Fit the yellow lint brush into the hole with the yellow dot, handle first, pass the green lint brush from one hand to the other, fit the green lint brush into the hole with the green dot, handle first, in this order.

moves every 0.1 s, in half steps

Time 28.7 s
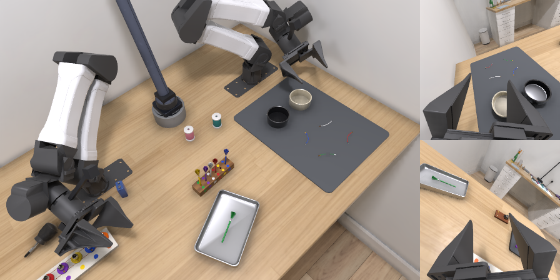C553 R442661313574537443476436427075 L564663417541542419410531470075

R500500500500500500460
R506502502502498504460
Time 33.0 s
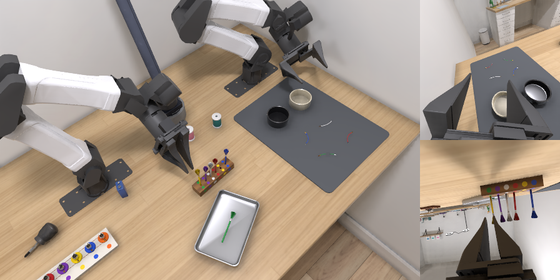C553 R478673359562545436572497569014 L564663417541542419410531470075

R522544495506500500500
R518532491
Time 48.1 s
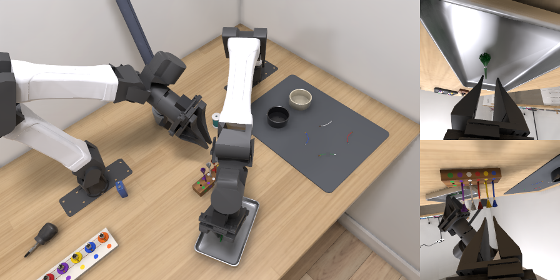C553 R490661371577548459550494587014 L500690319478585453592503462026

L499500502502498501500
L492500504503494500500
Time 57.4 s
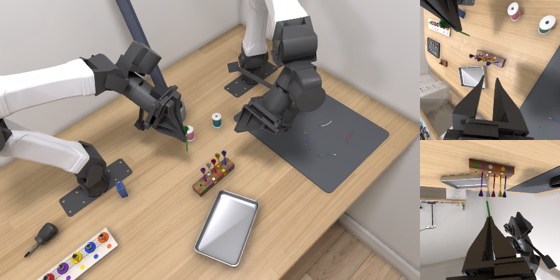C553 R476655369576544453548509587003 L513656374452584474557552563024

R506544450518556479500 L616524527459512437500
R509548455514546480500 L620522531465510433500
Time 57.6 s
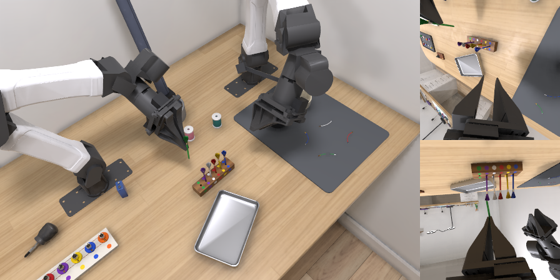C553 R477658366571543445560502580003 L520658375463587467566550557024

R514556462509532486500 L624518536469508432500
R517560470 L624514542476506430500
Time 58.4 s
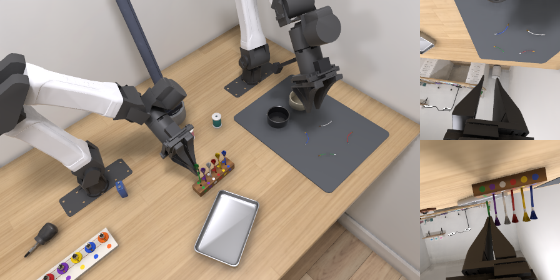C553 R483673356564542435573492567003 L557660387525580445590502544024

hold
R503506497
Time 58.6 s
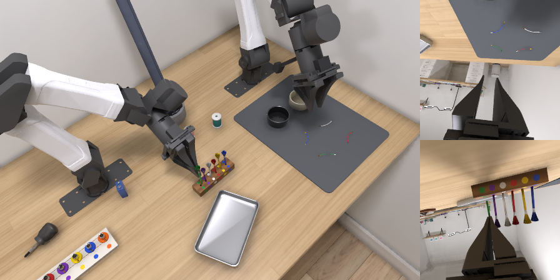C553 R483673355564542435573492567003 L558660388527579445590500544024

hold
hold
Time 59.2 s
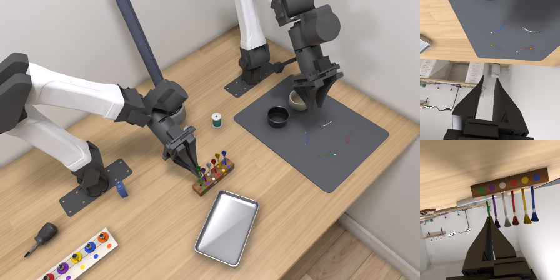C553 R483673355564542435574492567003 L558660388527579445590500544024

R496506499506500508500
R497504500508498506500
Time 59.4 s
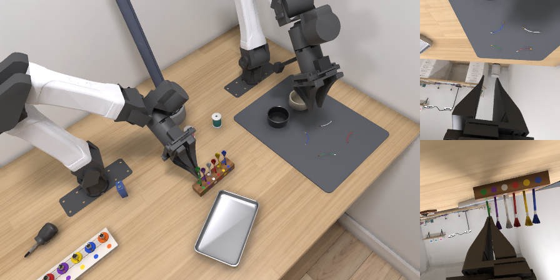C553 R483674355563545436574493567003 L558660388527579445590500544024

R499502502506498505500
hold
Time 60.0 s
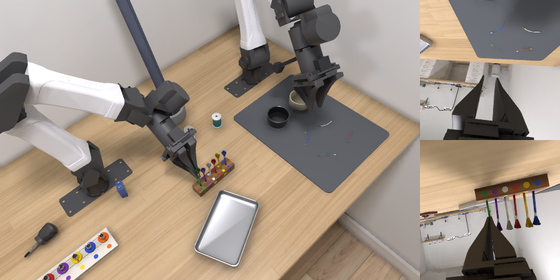C553 R483675355562547438573493568003 L558660388527579445590500544024

R504500498
R503504500500500500500
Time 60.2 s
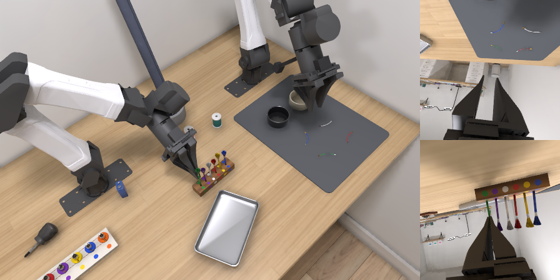C553 R483675355562547438573493568003 L558660388527579445590500544024

R501506498
R500508497
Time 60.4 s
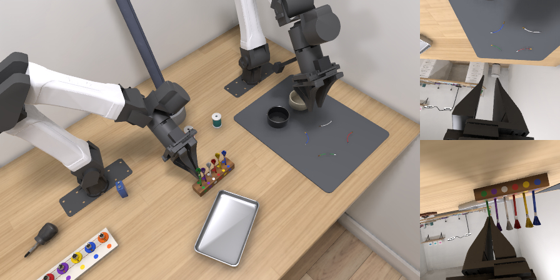C553 R483675355562547438573493568003 L558660388527579445590500544024

R498510499
hold
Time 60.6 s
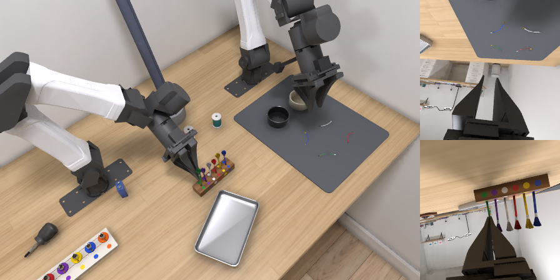C553 R483675355562547438573493568003 L558660388527579445590500544024

hold
hold
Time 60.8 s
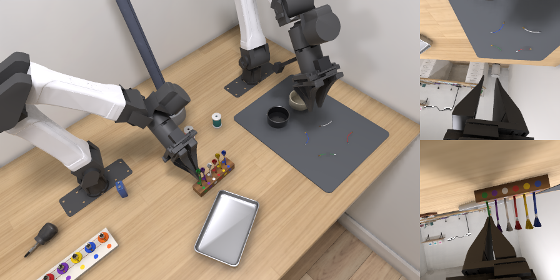C553 R483675355562547438573493568003 L558660388527579445590500544024

hold
hold
R498508499
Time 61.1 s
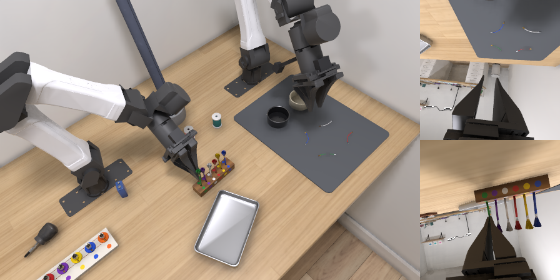C553 R483675355562547438573493568003 L558660388527579445590500544024

R498510499
R498512499
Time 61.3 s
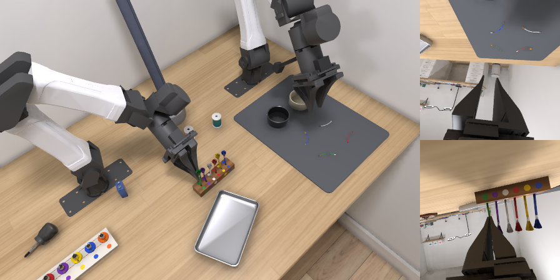C553 R483676355562547438573493568003 L558660388527579445590500544024

R498514499
R498516499
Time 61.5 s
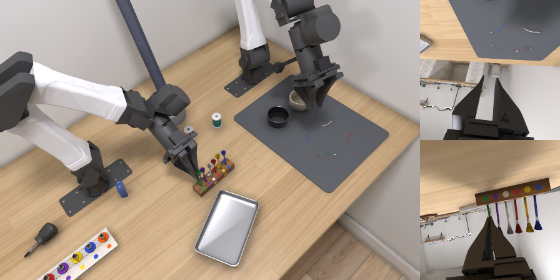C553 R483677355562547438573493568003 L558660388527579445590500544024

R498518499
R498516499500500503500
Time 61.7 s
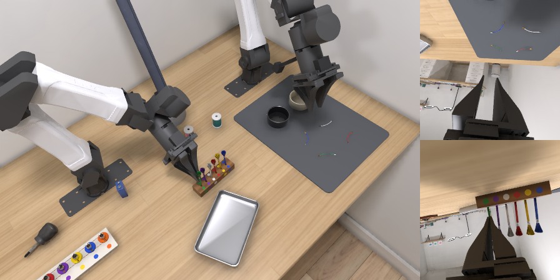C553 R483678355562547438573493568003 L558660388527579445590500544024

R498512499
hold
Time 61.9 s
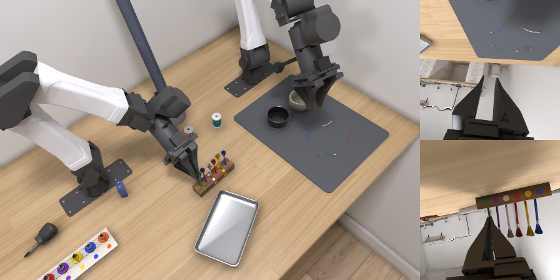C553 R483679355562547438573493568003 L558660388527579445590500544024

R498508499
hold
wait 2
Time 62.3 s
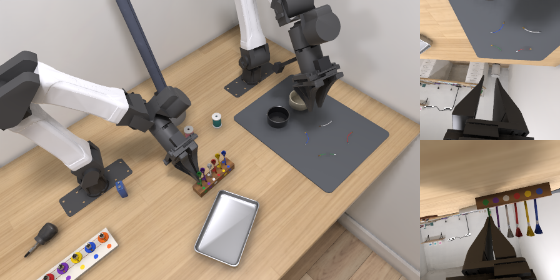C553 R483679355562547438573493568003 L558660388527579445590500544024

R497508500500500503511
hold
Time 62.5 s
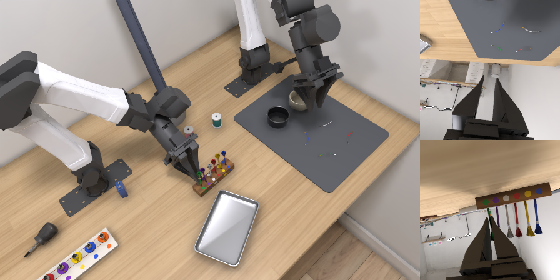C553 R483679355562547438573493568014 L558660388527579445590500544024

hold
hold
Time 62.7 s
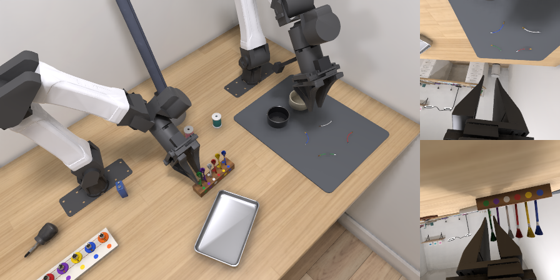C553 R483679355562547438573493568014 L558660388527579445590500544024

hold
R499504502
R495502506500500500500
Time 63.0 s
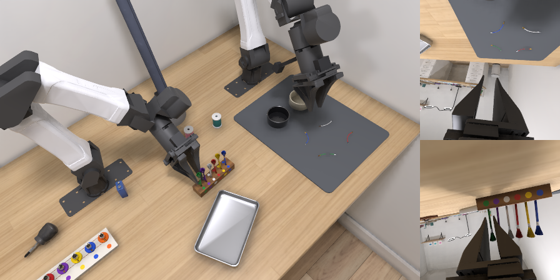C553 R483679355562547438573493568014 L558660388527579445590500544024

R492498509
R487488515
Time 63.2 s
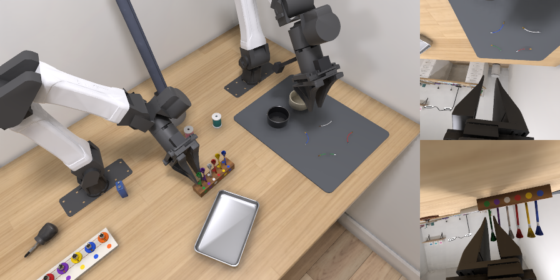C553 R482679356562548437573493568014 L558660388527579445590500544024

R483472520
R483446520500500497500
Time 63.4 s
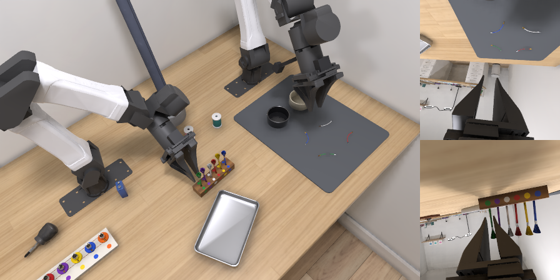C553 R481679357562548438573494568014 L558660388527579445590500544024

R486418517
R490400512
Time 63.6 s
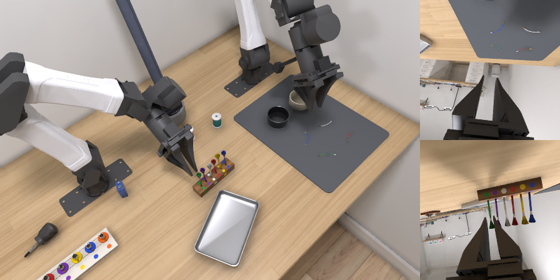C553 R480674358562548438573493568014 L558660388527579445590500544024

R492392506
R493402502
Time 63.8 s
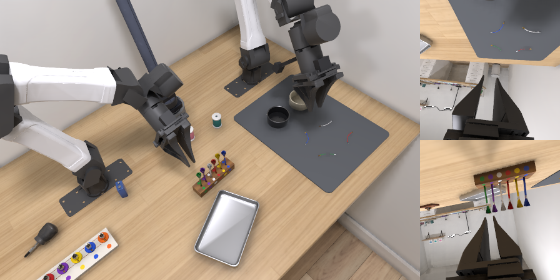C553 R479665360562547438573493568014 L558660388527579445590500544024

R496424499
R497450497
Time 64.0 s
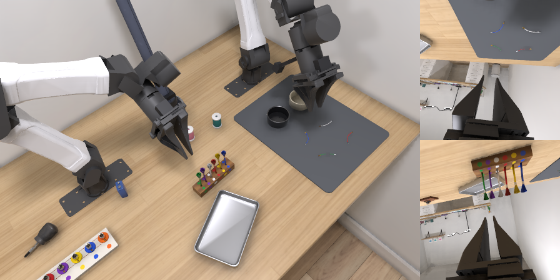C553 R479656360562547438573493568014 L558660388527579445590500544024

hold
R499486502
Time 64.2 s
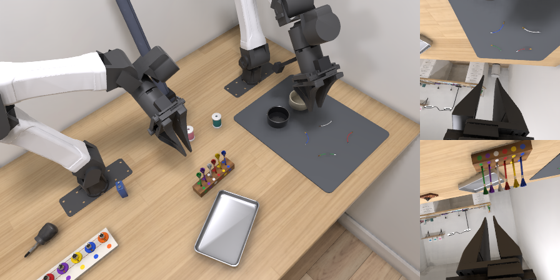C553 R478654359562548437573494568014 L558660388527579445590500544024

hold
hold
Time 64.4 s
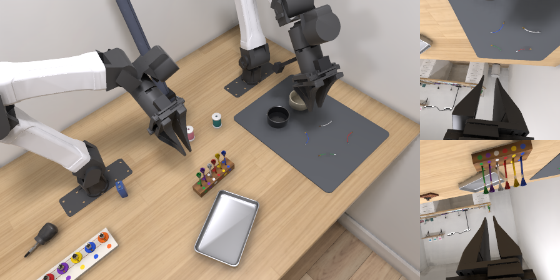C553 R478654360562548438573494568014 L558660388527579445590500544024

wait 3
R502492501
hold
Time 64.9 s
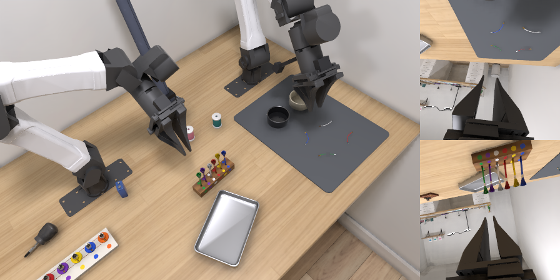C553 R478653360562548438573494568014 L558660388527579445590500544024

hold
hold
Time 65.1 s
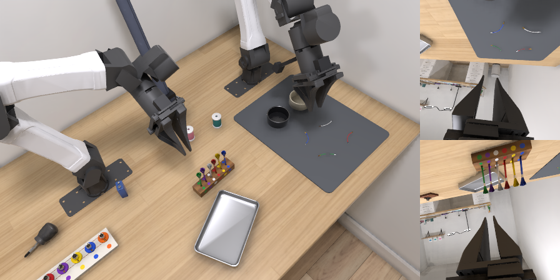C553 R478653360562548438573494568014 L558660388527579445590500544024

hold
hold
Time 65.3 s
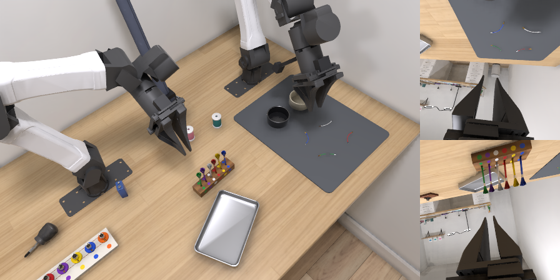C553 R478653360562548438573494568014 L558660388527579445590500544024

hold
hold
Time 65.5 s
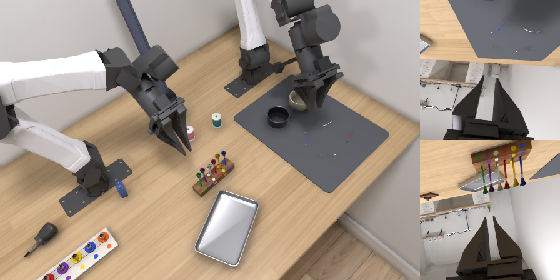C553 R478653360562548438573494568014 L558660388527579445590500544024

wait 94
L503500503
hold
hold
hold
hold
hold
hold
hold
hold
hold
hold
hold
hold
hold
hold
hold
hold
hold
hold
hold
hold
hold
hold
hold
hold
hold
hold
hold
hold
hold
hold
hold
hold
hold
hold
hold
hold
hold
hold
hold
hold
hold
hold
hold
hold
done
